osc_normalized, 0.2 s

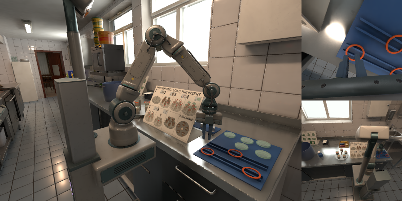R 349 -290 85, -9 -3 -100, 56 -83 -2, 13. Base. Camera -233 -610 429, 59 76 -25, 78 -62 -3

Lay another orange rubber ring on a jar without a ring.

[0.034, -0.152, -0.110, 0.054, -0.076, 0.038, 0.76, 0.000, 0.000, 0.000]
